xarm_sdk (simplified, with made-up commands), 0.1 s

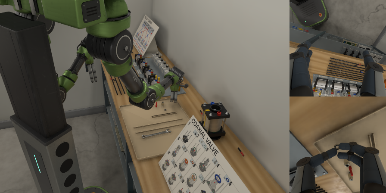R 681 -141 897, 0 0 -100, -84 -55 0, 1, tips 0 -10 129, 12 11 132, -12 6 129. L 414 320 1040, 0 0 -100, 42 91 0, 126, tips 0 75 145, 12 -74 147, -12 -74 147. Base. Camera -461 -785 1780, 66 51 -55, 61 -79 1
right.set_servo_cartesian([681.2, -141.1, 897.2, -180.0, -0.1, -56.9])
right.set_gripper_position(7)
right.move_thumb(0.0, -9.7, 128.8)
right.move_index(11.5, 11.0, 131.8)
right.move_middle(-11.5, 5.8, 128.9)
left.set_servo_cartesian([413.7, 320.5, 1040.4, -180.0, 0.1, 155.0])
left.set_gripper_position(850)
left.move_thumb(0.0, 75.2, 145.4)
left.move_index(11.5, -74.1, 146.5)
left.move_middle(-11.5, -74.1, 146.5)
base.move(0.0, 0.0, 0.0)

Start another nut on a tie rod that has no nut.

right.set_servo_cartesian([678.0, -144.1, 899.4, -180.0, -0.1, -56.9])
right.set_gripper_position(0)
right.move_thumb(0.0, -6.9, 126.6)
right.move_index(11.5, 5.6, 129.2)
right.move_middle(-11.5, 6.6, 129.4)
left.set_servo_cartesian([413.8, 320.5, 1040.4, -180.0, 0.1, 155.0])
